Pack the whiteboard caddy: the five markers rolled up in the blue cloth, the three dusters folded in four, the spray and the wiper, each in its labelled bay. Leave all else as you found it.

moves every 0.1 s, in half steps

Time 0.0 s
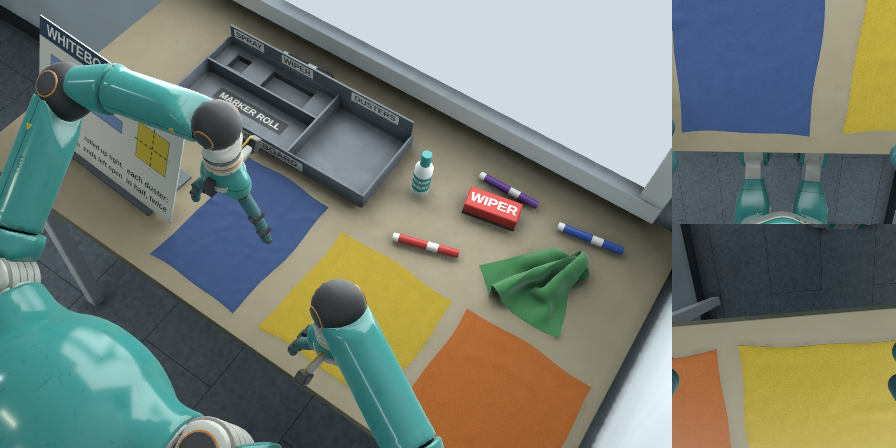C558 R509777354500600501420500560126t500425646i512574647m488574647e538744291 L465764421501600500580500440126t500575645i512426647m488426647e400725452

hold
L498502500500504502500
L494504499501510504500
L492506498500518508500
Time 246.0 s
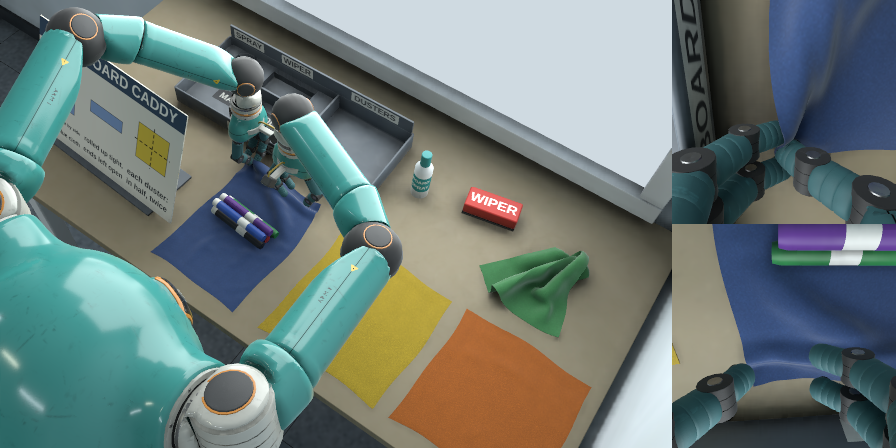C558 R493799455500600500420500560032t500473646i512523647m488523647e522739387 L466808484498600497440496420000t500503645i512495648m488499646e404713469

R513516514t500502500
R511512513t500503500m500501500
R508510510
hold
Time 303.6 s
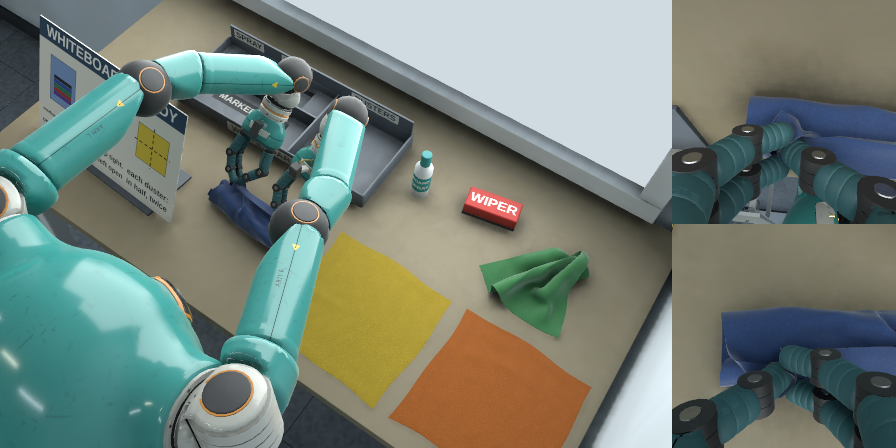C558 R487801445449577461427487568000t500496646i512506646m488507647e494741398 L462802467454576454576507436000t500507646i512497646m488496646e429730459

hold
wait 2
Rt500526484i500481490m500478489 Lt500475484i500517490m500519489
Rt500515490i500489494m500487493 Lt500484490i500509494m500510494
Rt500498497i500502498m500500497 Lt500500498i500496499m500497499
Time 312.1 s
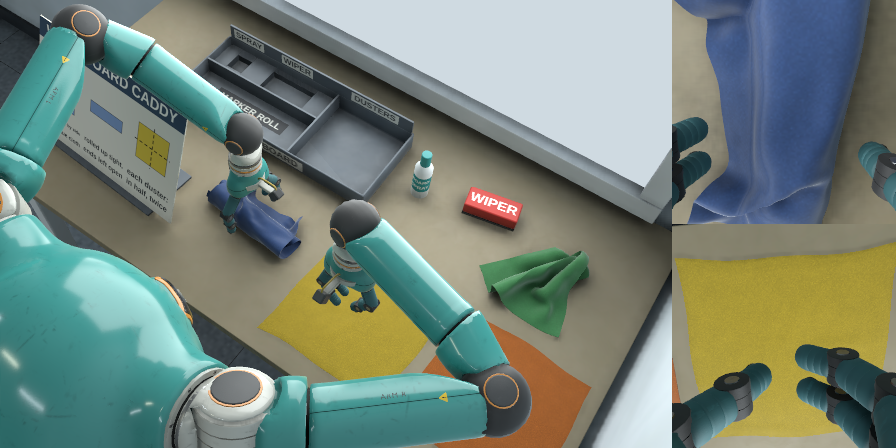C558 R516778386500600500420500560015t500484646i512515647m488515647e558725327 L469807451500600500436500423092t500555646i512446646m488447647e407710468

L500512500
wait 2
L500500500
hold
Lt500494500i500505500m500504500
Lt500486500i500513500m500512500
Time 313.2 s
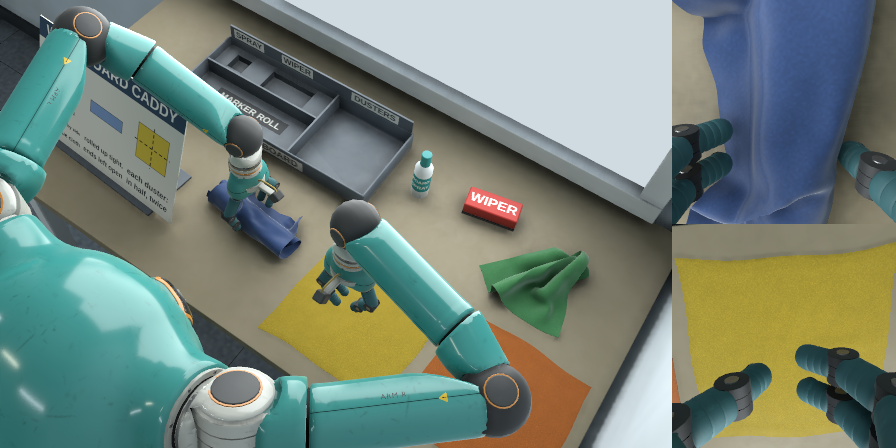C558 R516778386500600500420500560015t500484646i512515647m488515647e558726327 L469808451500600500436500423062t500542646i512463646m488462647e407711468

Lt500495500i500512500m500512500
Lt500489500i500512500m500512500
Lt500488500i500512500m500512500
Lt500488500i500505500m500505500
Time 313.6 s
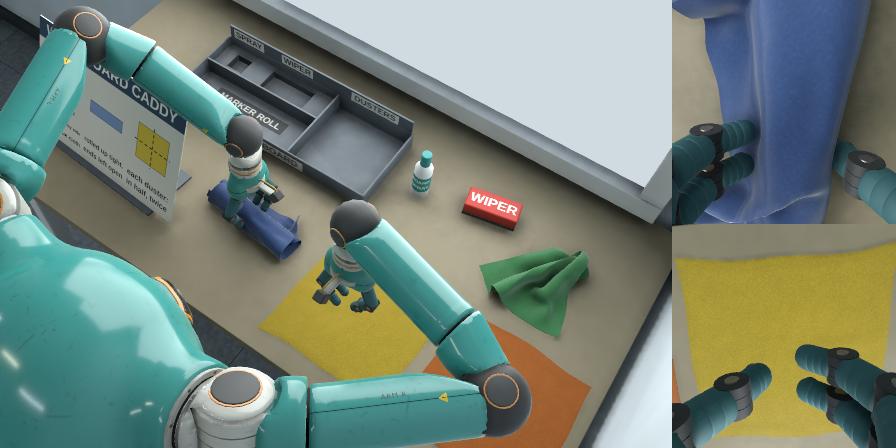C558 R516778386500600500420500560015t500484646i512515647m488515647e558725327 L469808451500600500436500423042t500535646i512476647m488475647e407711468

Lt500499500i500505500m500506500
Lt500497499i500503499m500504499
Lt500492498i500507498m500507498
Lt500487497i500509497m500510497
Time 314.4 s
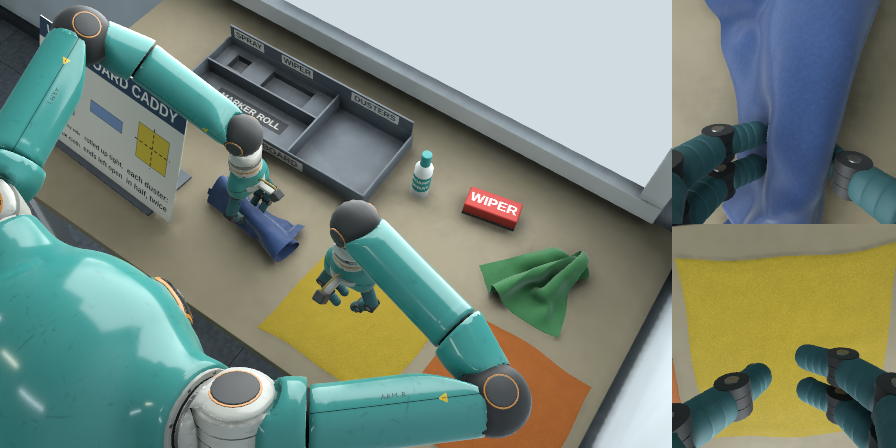C558 R515778386500600500420500560015t500484646i512515647m488515647e558726327 L469807451500600500436500423026t500526644i512482645m488482646e407711468

Lt500493499i500506499m500506499
Lt500492499
Li500507498m500507498
Lt500491498
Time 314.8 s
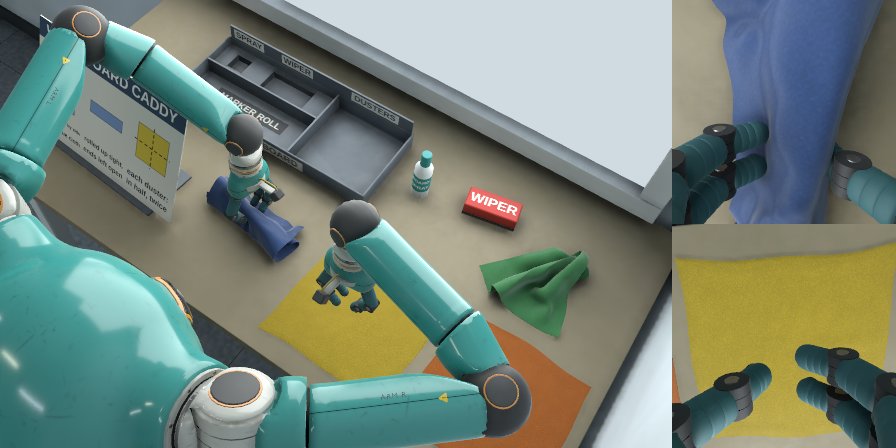C558 R515778386500600500420500560015t500484646i512515647m488515647e558726327 L469807451500600500436500423026t500526645i512483645m488482646e407711468

Lm500508498
hold
hold
hold
Lt500491498i500507499
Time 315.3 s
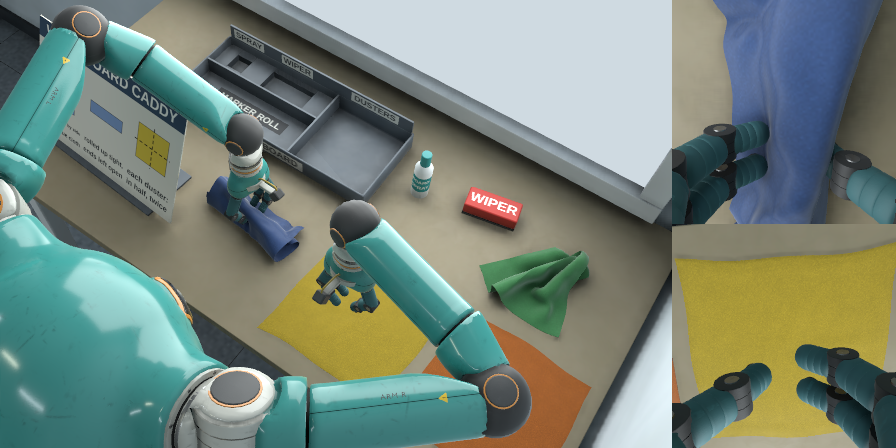C558 R515778386500600500420500560015t500484646i512515647m488515647e558726327 L469807451500600500436500423026t500526645i512483645m488483646e407711468

hold
hold
Lt500490498i500508498
Lm500508498
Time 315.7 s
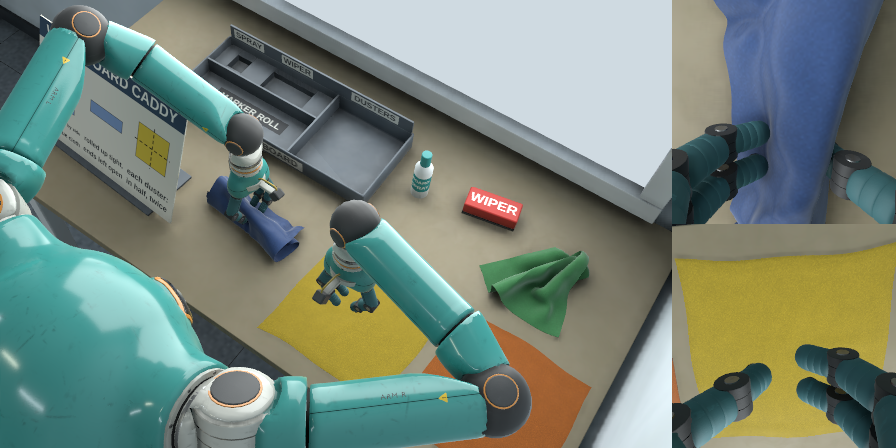C558 R515778386500600500420500560015t500484646i512515647m488515647e558726327 L469807451500600500436500423026t500526645i512483646m488483646e407711468

hold
Lt500490497
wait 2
L496508499t500489497i500509497m500509497
L498506500t500488497m500510497
L498502500i500510497
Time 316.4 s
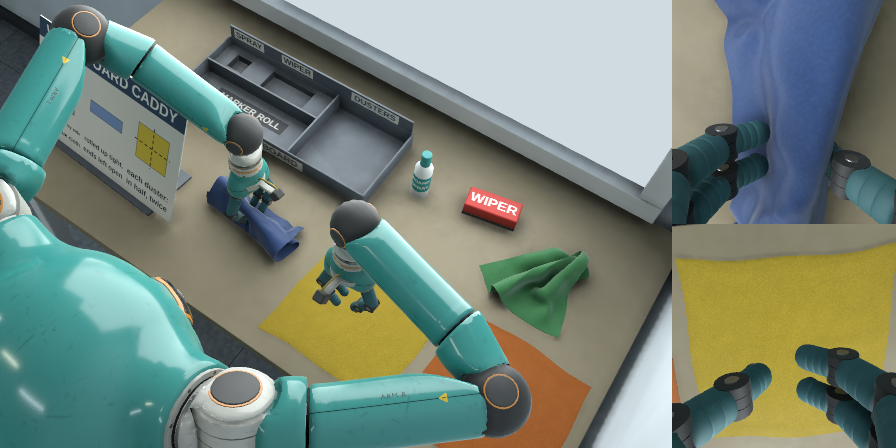C558 R515778386500600500420500560015t500484646i512515647m488515647e558726327 L469807451500600500436500423025t500525645i512484646m488483646e407710468

L498498500t500488496
L498494500t500489497m500509497
L498492500t500490497i500508498m500509497
L500490500
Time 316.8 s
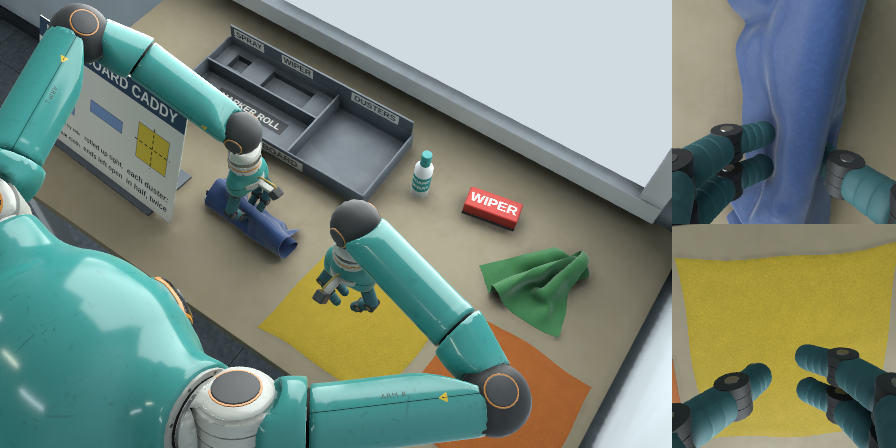C558 R516778386500600500420500560015t500484646i512515647m488515647e558726327 L468805451500600500436500423016t500520644i512488645m488487646e407710468

L502490500
L500492500t500491498i500507498m500508498
L500490502i500507498
L500492502t500491497
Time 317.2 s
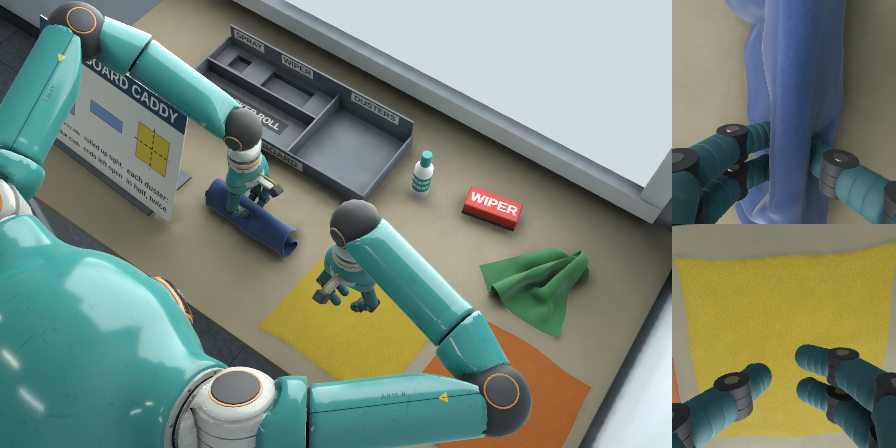C558 R516778386500600500420500560015t500484646i512515647m488515647e558725327 L469803451500600500436500423011t500518644i512490646m488489646e406709468

L500494500t500490496i500509497m500509497
hold
hold
hold
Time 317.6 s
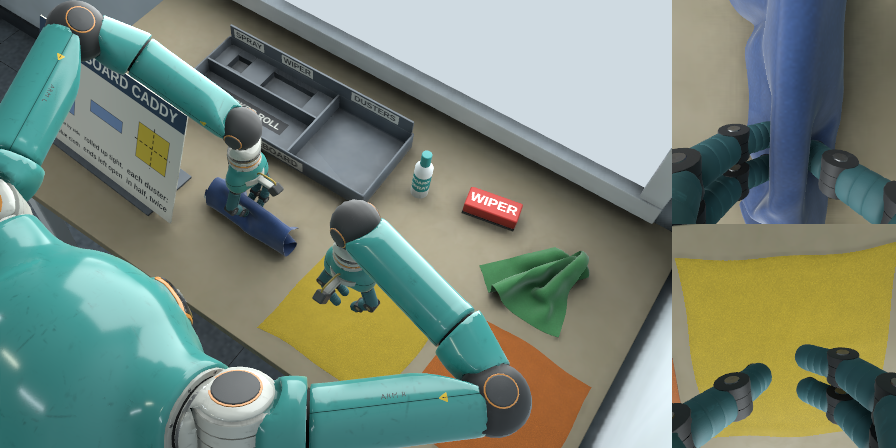C558 R516778386500600500420500560015t500484646i512515647m488515647e558725327 L469803451500600500436500423011t500518644i512490646m488490646e406708468

hold
hold
hold
hold
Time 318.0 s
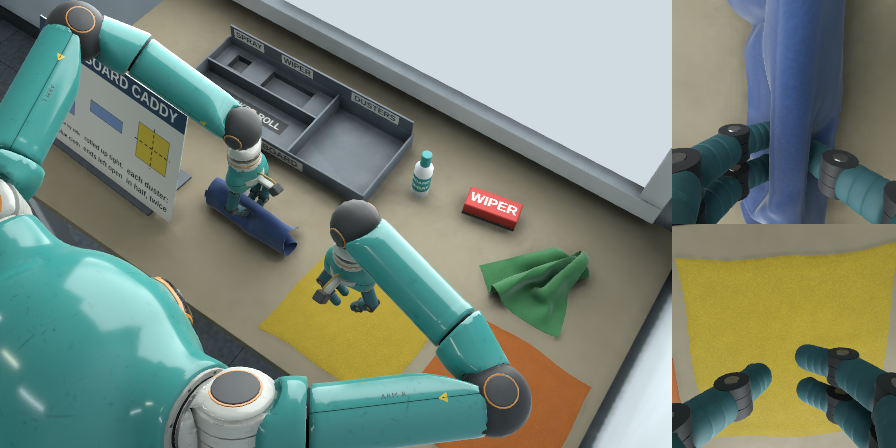C558 R516778386500600500420500560015t500484646i512515647m488515647e558725327 L469803451500600500436500423010t500518644i512490646m488490646e406708468

hold
hold
hold
hold
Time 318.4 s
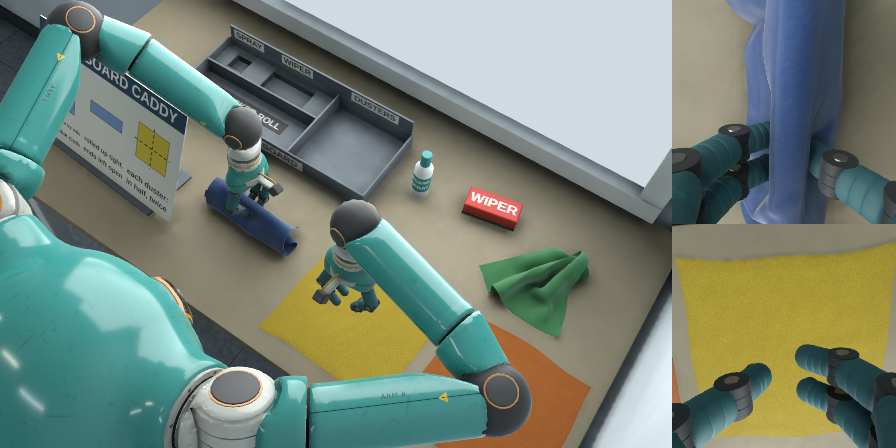C558 R516778386500600500420500560015t500484646i512515647m488515647e558726327 L469803451500600500436500423010t500518644i512490646m488490646e406708468

hold
hold
hold
hold
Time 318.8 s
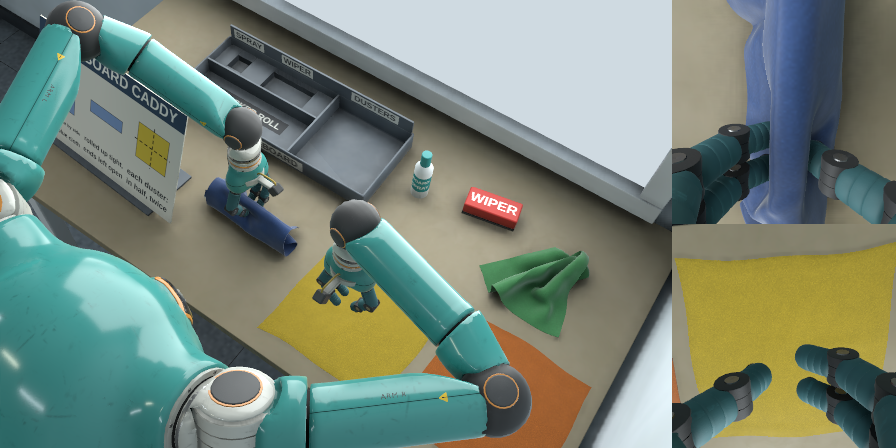C558 R516778386500600500420500560015t500484646i512515647m488515647e558726327 L469803451500600500436500423010t500518644i512490646m488490646e406708468

hold
hold
Lt500491497
hold
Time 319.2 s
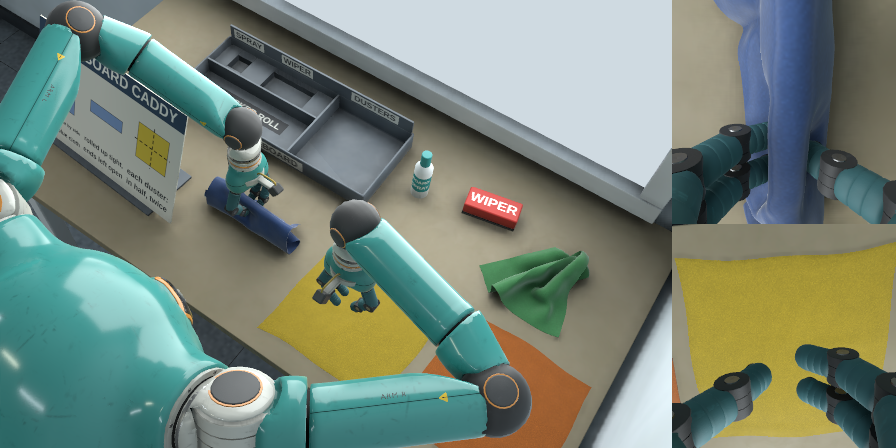C558 R516778386500600500420500560015t500484646i512515647m488515647e558726327 L469803451500600500436500423008t500516643i512491646m488491646e406708468

hold
Li500508497
hold
hold
L500498500
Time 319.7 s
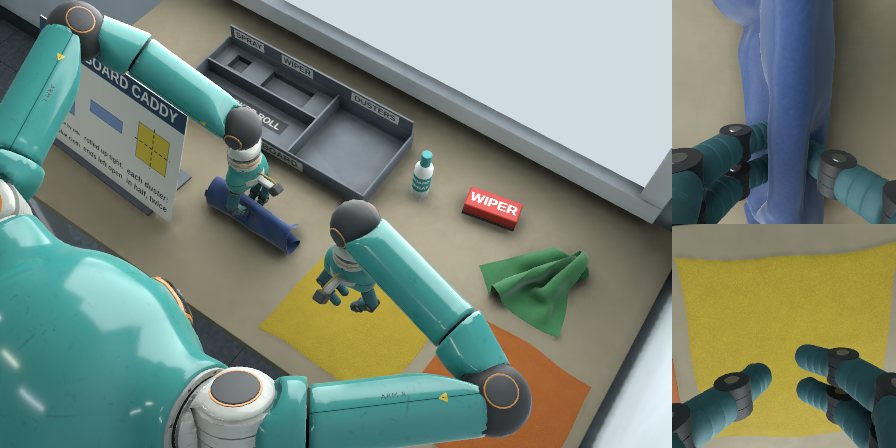C558 R516778386500600500420500560015t500484646i512515647m488515647e558726327 L469803451500600500436500423008t500516644i512491646m488491646e406708468

L500496500
L502492500m500509497
L502490500
L501488502
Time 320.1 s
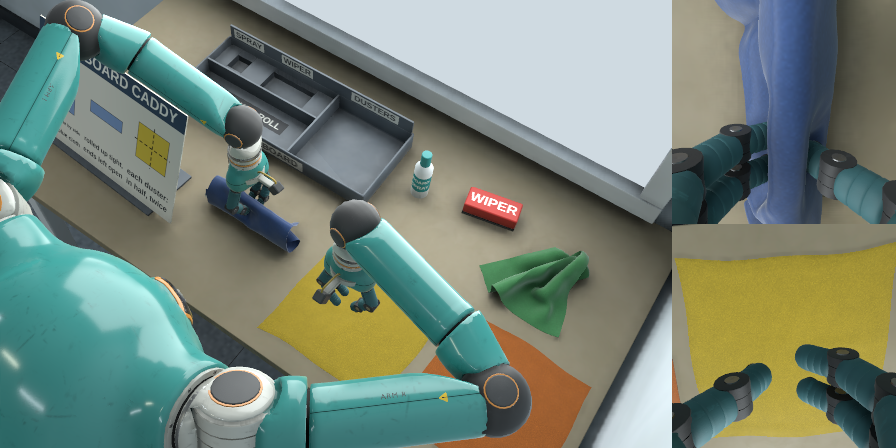C558 R516778386500600500420500560015t500484646i512515647m488515647e558726327 L469801451500600500436500423008t500516644i512491646m488491646e406708468

L501486502
L503484505
L503484505i500508497
L503484505
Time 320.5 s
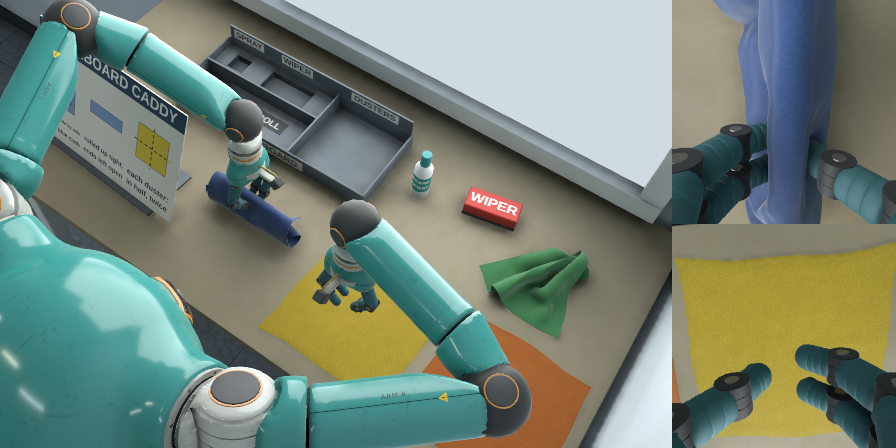C558 R516778386500600500420500560015t500484646i512515647m488515647e558726327 L469798452500600500436500423008t500516644i512491646m488491646e405706468

L503484505
L503482505
L504480507
L506480510
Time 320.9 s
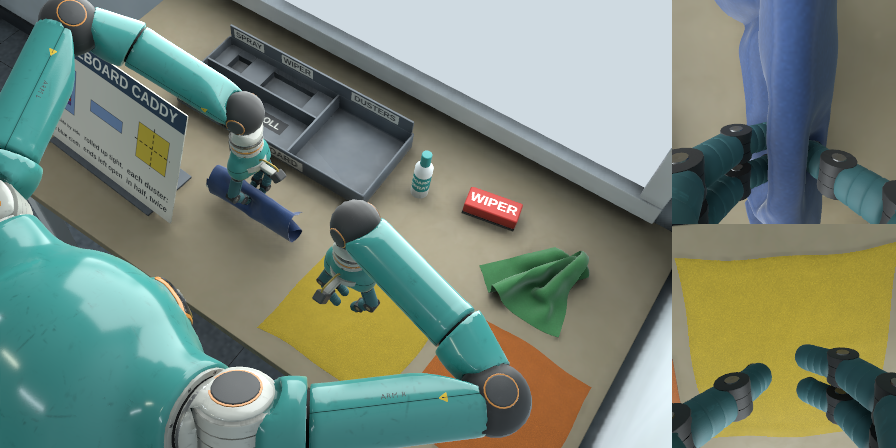C558 R516778386500600500420500560015t500484646i512515647m488515647e558726327 L470794453500600500436500423008t500516644i512491646m488491646e404705468

L508478510e501486496
L507476512e499482496
L507474512
L505480512
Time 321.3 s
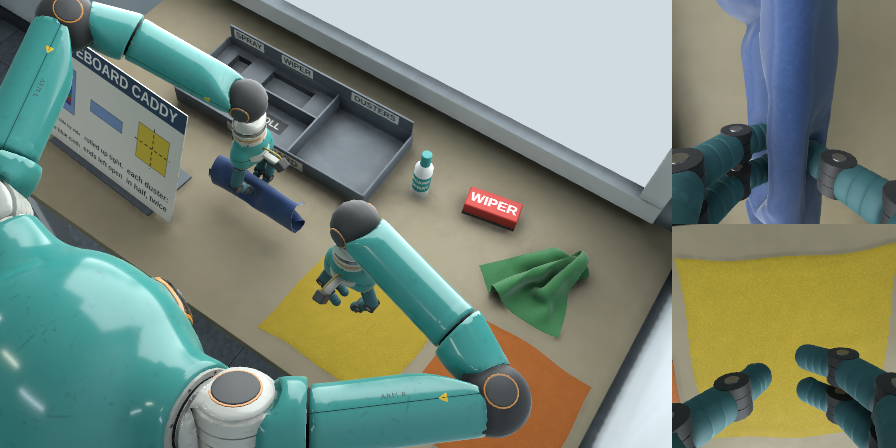C558 R515778386500600500420500560015t500484646i512515647m488515647e558726327 L471789455500600500436500423008t500516644i512492646m488491646e404702467

L504482509
hold
Lm500508496
hold
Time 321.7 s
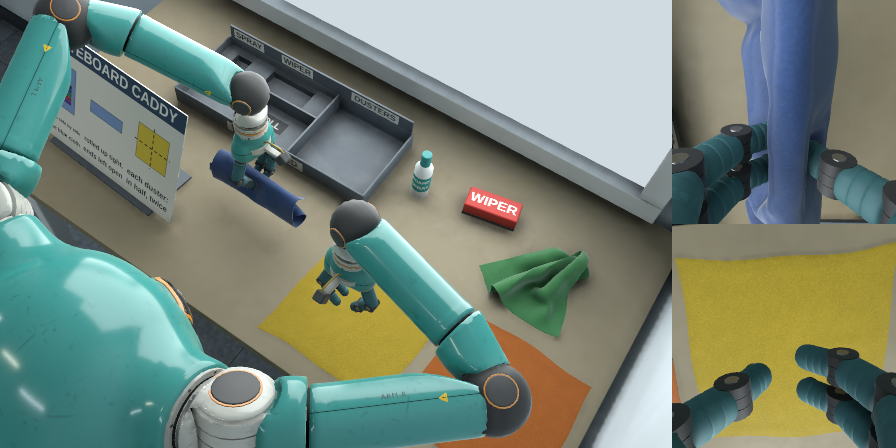C558 R516778386500600500420500560015t500484646i512515647m488515647e558726327 L472787457500600500436500423008t500516644i512492646m488491646e404701467

hold
hold
hold
Lm500509497
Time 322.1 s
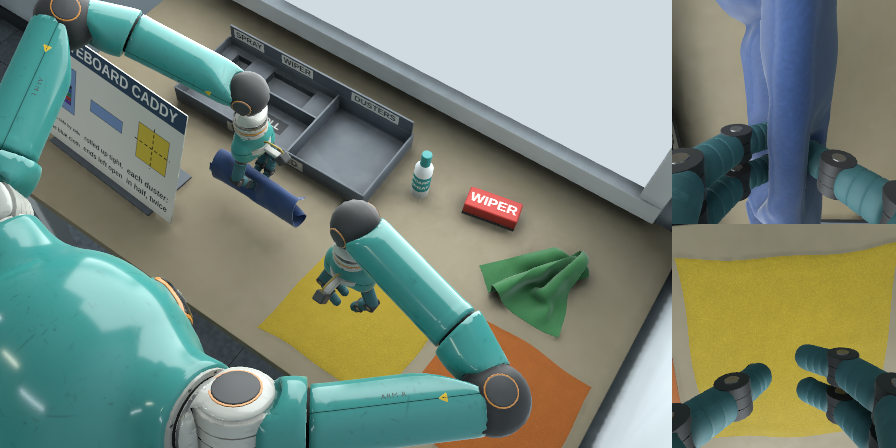C558 R516778386500600500420500560015t500484646i512515647m488515647e558726327 L472787457500600500436500423008t500516644i512492646m488491646e404701467

hold
hold
hold
hold
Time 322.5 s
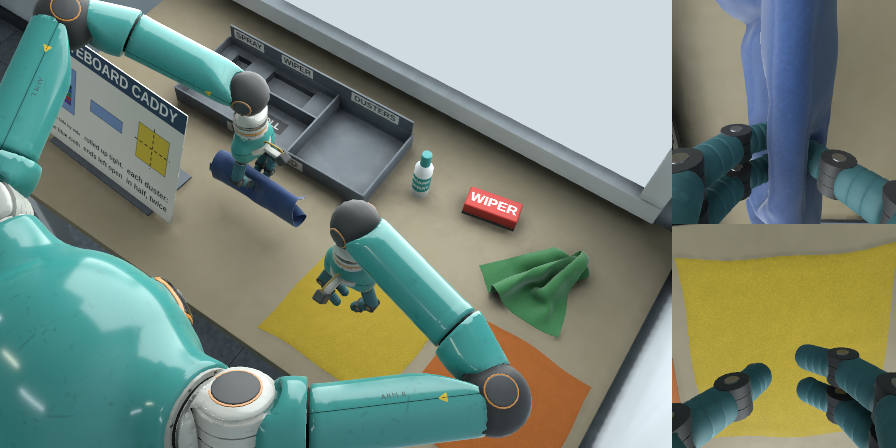C558 R516778386500600500420500560015t500484646i512515647m488515647e558726327 L472787457500600500436500423008t500516644i512492646m488491646e404701467

L501496502m500508496
L503492505m500509496
L504490509t500490497i500508497
L503488511
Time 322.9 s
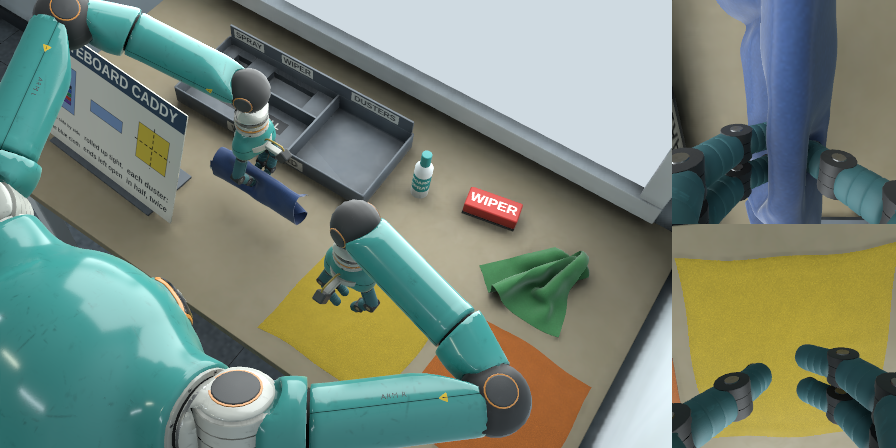C558 R516778386500600500420500560015t500484646i512515647m488515647e558726327 L472786458500600500436500423008t500516644i512492646m488491646e404701467

L503486511
L503486511i500509496
L503486511
L503486511
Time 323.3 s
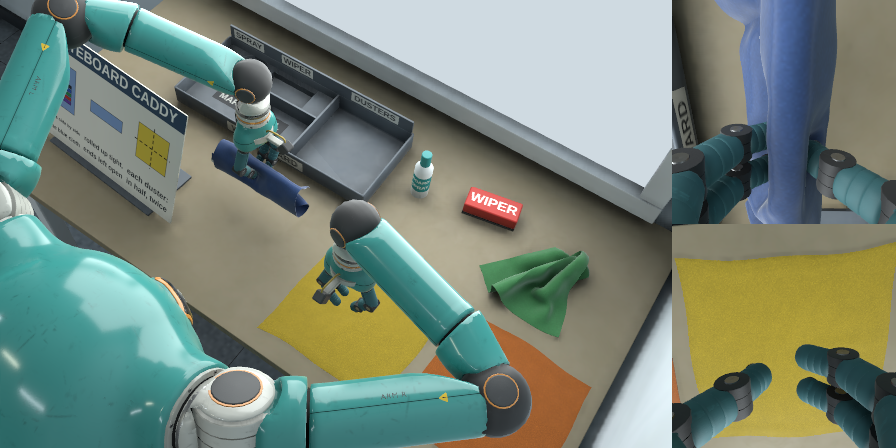C558 R516778386500600500420500560015t500484646i512515647m488515647e558726327 L473783460500600500436500423008t500516644i512492646m488491646e403700467

L504490509
L502492507
hold
hold
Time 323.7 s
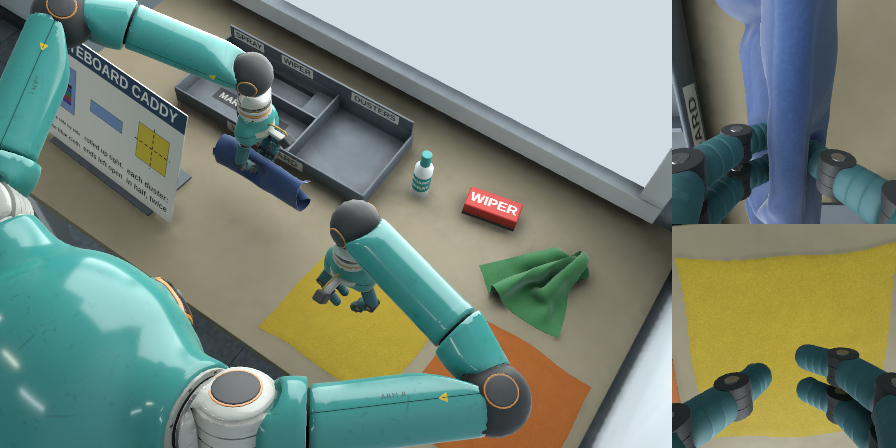C558 R516778386500600500420500560015t500484646i512515647m488515647e558726327 L474781462500600500436500423008t500516644i512492646m488491646e403700466

L500500500
hold
hold
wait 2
B501500500
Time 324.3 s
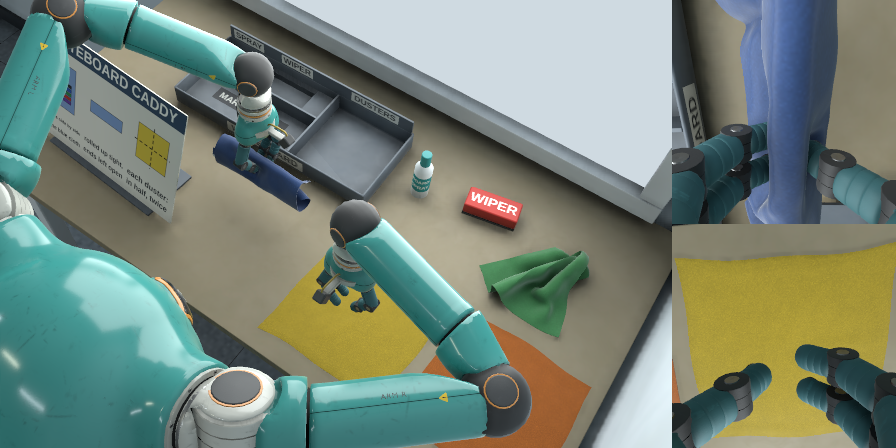C558 R516778386500600500420500560015t500484646i512515647m488515647e558726327 L474781462500600500436500423008t500516644i512492646m488491646e403700466

B503501500
B504501500
B505502500
B506502500
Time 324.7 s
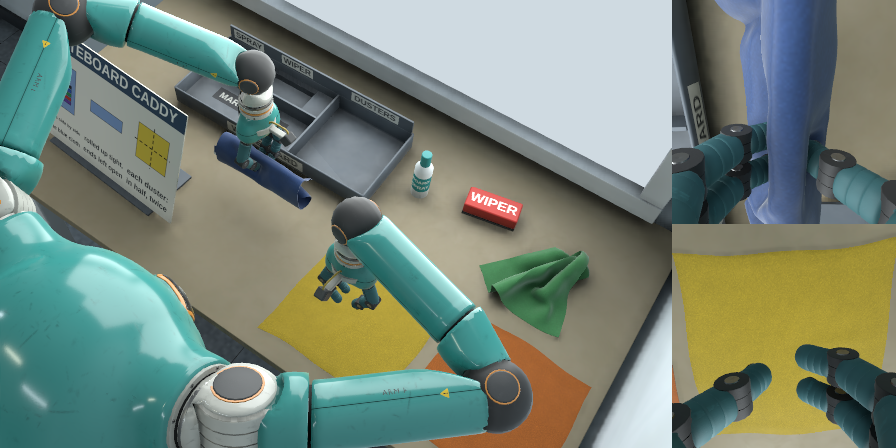C558 R516778388500600500420500560015t500484646i512515647m488515647e559726328 L474781463500600500436500423008t500516644i512492646m488491646e404700468

B508503500
B509503501
B509503501
B509503500
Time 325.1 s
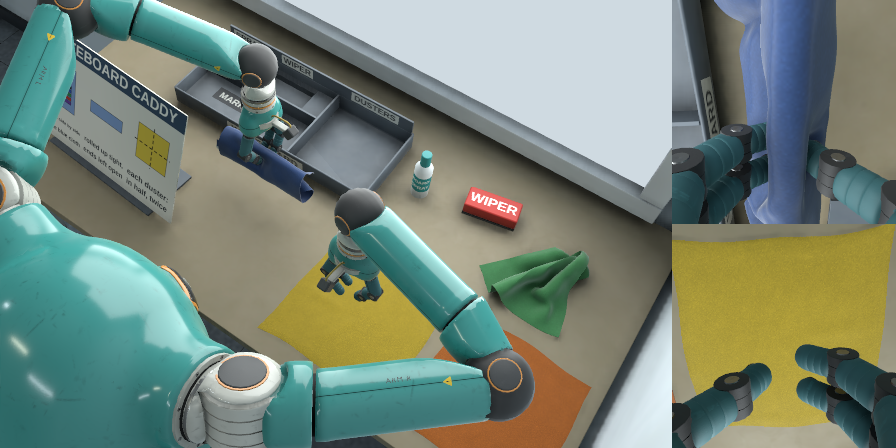C558 R517778392500600500420500560015t500484646i512515647m488515647e560726332 L475781467500600500436500423008t500516644i512492646m488491646e405700472

B509503500
B509503500
B509503500
B509503500
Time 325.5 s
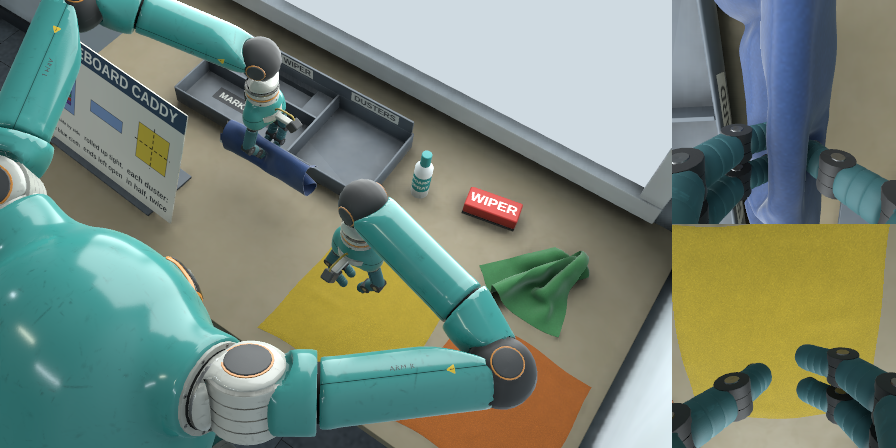C558 R519778396500600500420500560015t500484646i512515647m488515647e562726336 L477781471500600500436500423008t500516644i512492646m488491646e406700476

B508503500
B506503500
B505502500
B504501500
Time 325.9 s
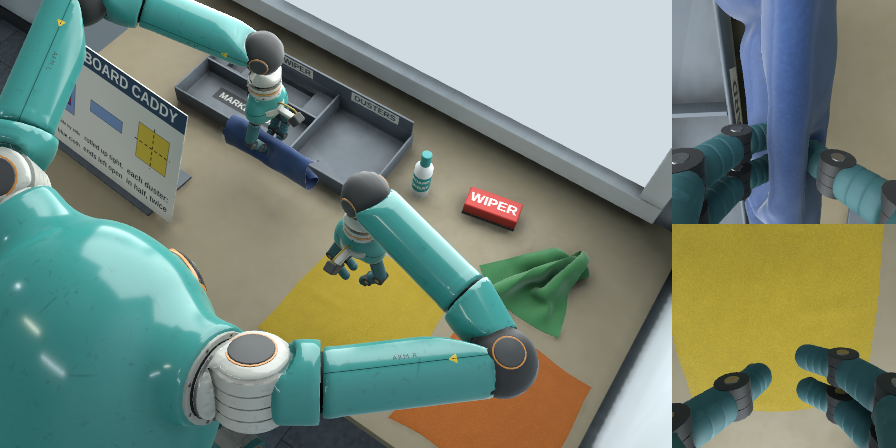C558 R519778399500600500420500560015t500484646i512515647m488515647e562726340 L477781474500600500436500423008t500516644i512492646m488491646e407700479

B503501500
hold
hold
B502500500
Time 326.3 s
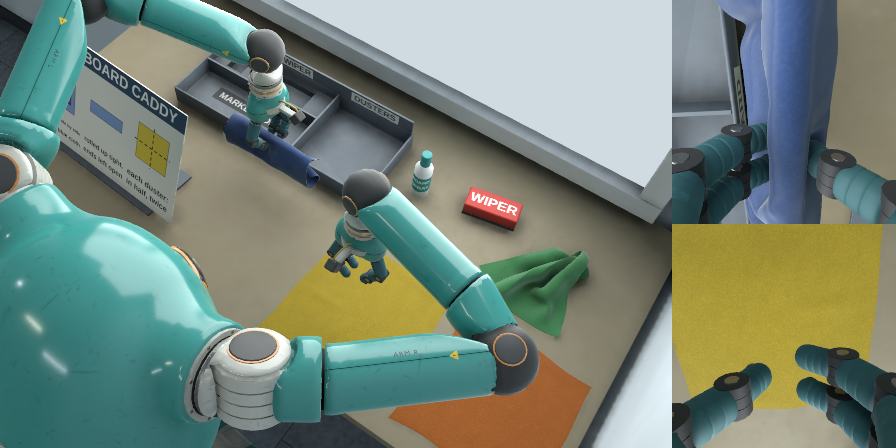C558 R520778400500600500420500560015t500484646i512515647m488515647e563726340 L478781475500600500436500423008t500516644i512492646m488491646e407700480

B504501500
B505502500
B507503501
B508503501
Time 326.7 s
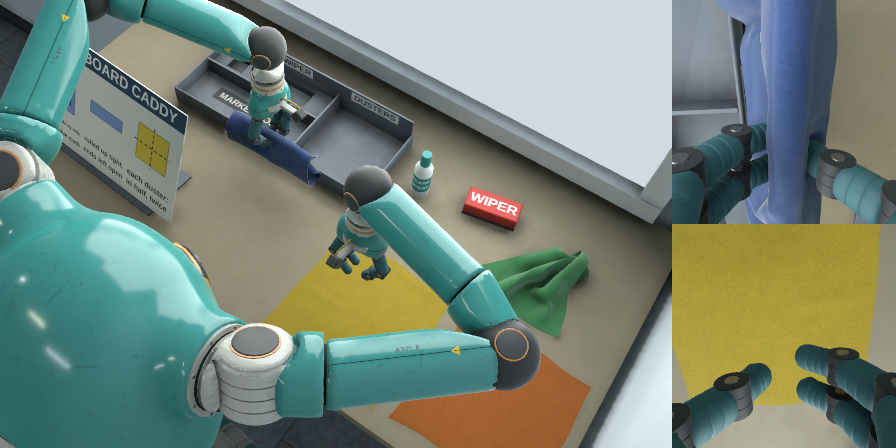C558 R520778402500600500420500560015t500484646i512515647m488515647e563726343 L478781477500600500436500423008t500516644i512492646m488491646e408700482

B508503500
B509503500
B509503500
B509503500
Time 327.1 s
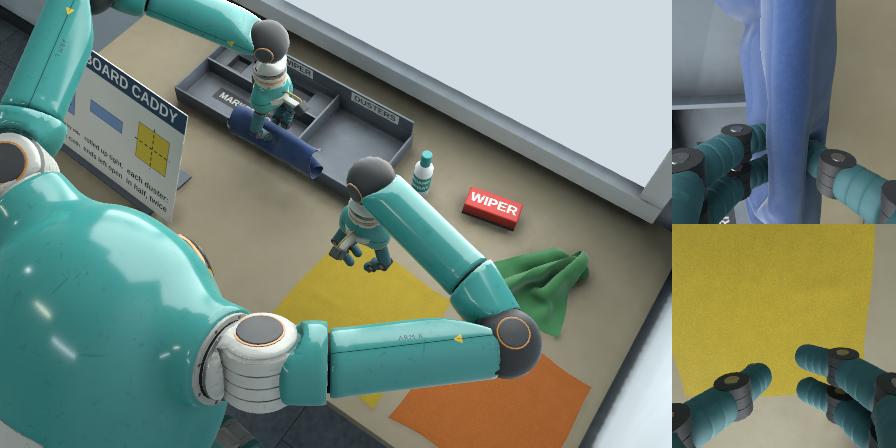C558 R522778406500600500420500560015t500484646i512515647m488515647e565726347 L480781481500600500436500423008t500516644i512492646m488491646e409700486

B509503500
B509503500
B508503500
B507503500
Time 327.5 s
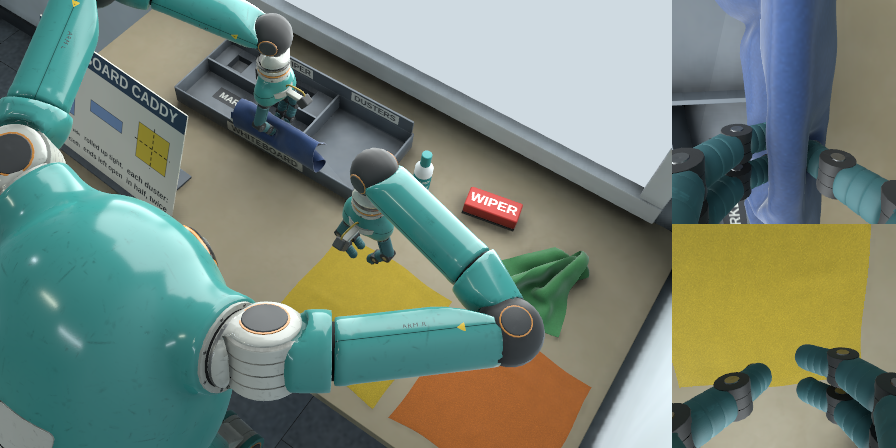C558 R523778410500600500420500560015t500484646i512515647m488515647e566726351 L481781485500600500436500423008t500516644i512492646m488491646e410700490

B506502500
B504501500
B503501500
hold
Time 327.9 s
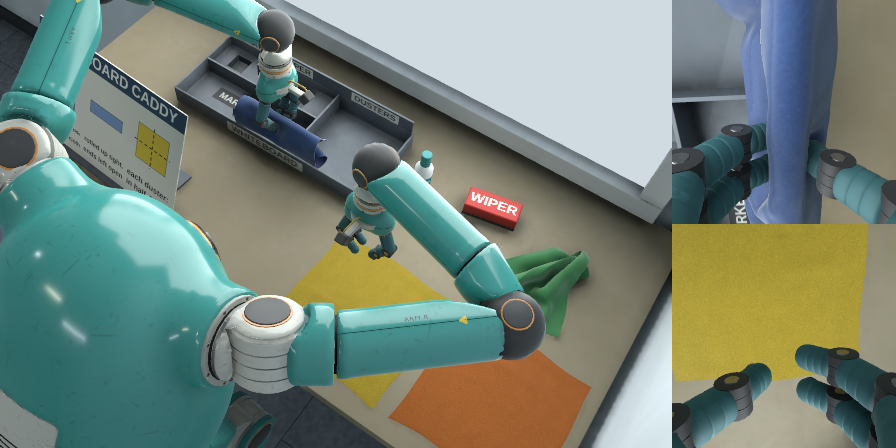C558 R524778412500600500420500560015t500484646i512515647m488515647e567726353 L482781487500600500436500423008t500516644i512492646m488491646e411700492

hold
hold
hold
hold
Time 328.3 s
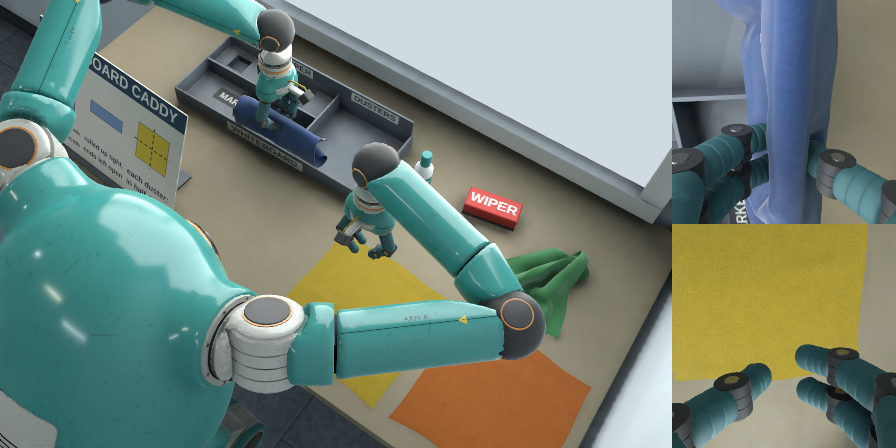C558 R524778412500600500420500560015t500484646i512515647m488515647e567726353 L481781487500600500436500423008t500516644i512492646m488491646e411700492

hold
L495498511
L490498522500498500500
L485498535500496500500
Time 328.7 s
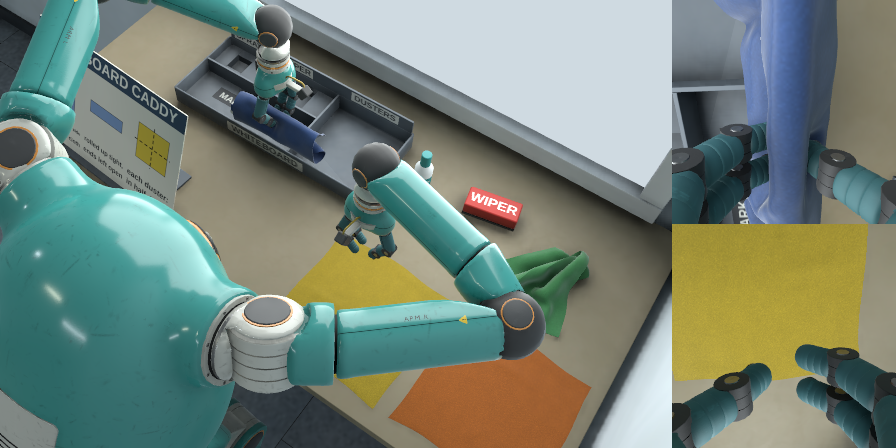C558 R524778412500600500420500560015t500484646i512515647m488515647e567726353 L480781491500600500437500422008t500516644i512492646m488491646e410700492

L481496543500496500500
L478496546500494500500
L479498544500494500500
L477500542500496500500
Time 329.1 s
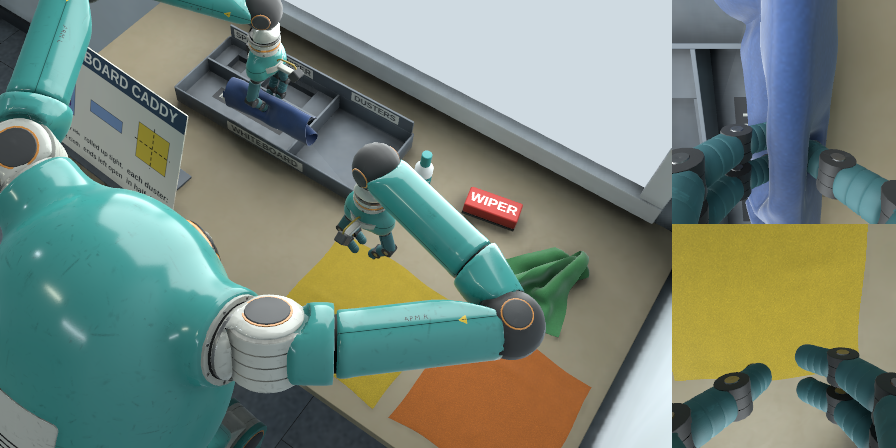C558 R524778412500600500420500560015t500484646i512515647m488515647e567726353 L475781500500600499440500420008t500516644i512492646m488491646e405701493

L478500540502496500500
L476500537502496500500
L475500535
L475502535500498500500e485500502
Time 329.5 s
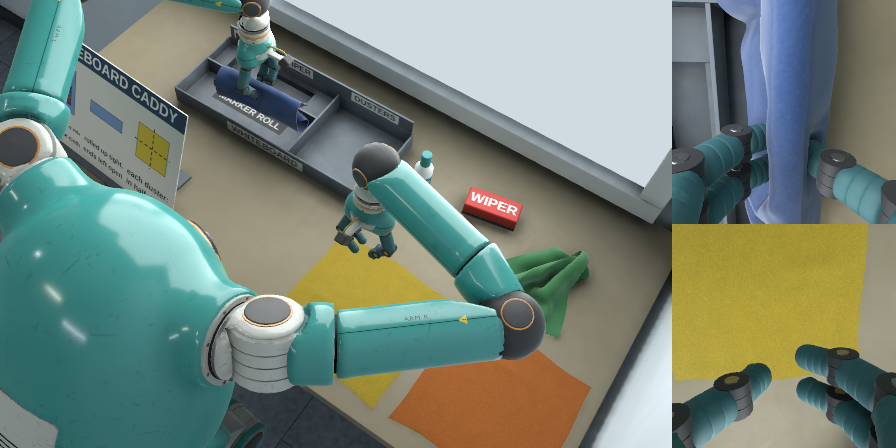C558 R524778412500600500420500560015t500484646i512515647m488515647e567726353 L470781509500600500442500419008t500516644i512492646m488491646e400702494

L477504534e487498501
L478504532500498500500
L476506529
L480506524500498500500
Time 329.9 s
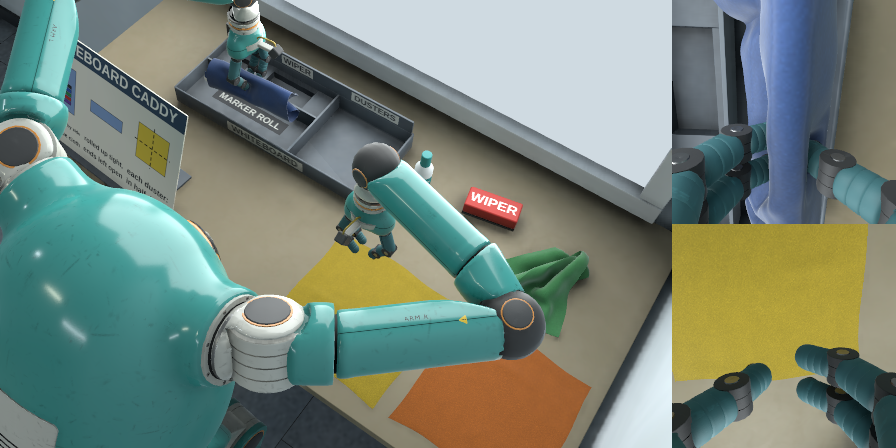C558 R524778412500600500420500560015t500484646i512515647m488515647e567726353 L465782515500600500443500418008t500516644i512492646m488491646e397703495

L486504515
L494502509
hold
hold
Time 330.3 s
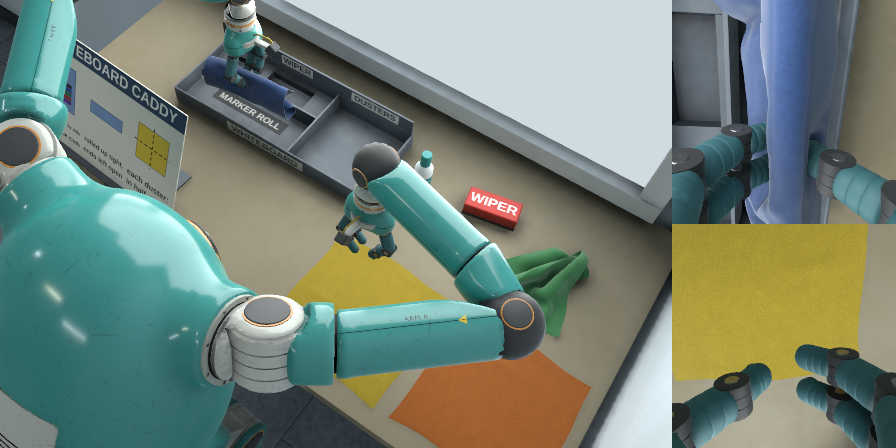C558 R524778412500600500420500560015t500484646i512515647m488515647e567726353 L463783517500600500443500418008t500516644i512492646m488491646e395704495

hold
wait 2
L500498498
hold
hold
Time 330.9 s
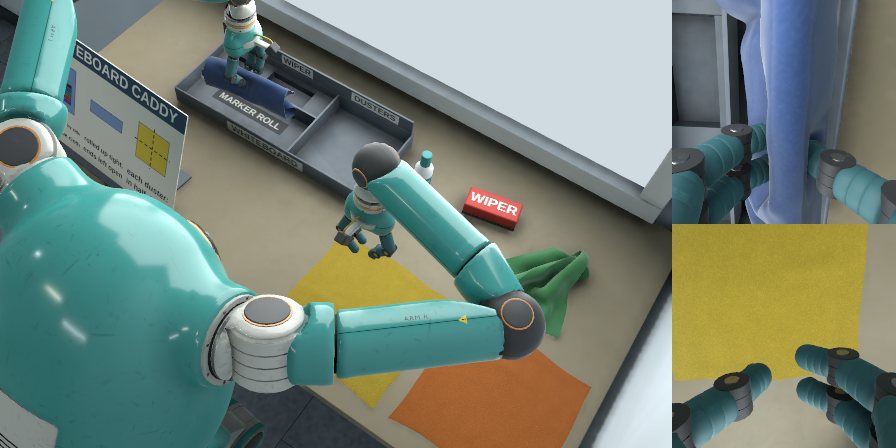C558 R524778412500600500420500560015t500484646i512515647m488515647e567726353 L464783517500600500443500418008t500516644i512492646m488491646e395704495

hold
hold
L494506499
L490512500
L484518500
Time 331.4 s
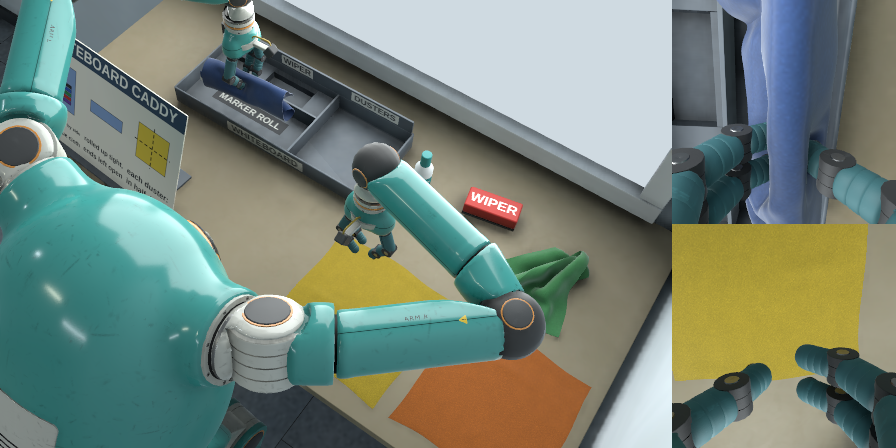C558 R524778412500600500420500560015t500484646i512515647m488515647e567726353 L462784517500600500443500418008t500516644i512492646m488491646e395704495

L482522500
L484524500
L488524499
L492524498
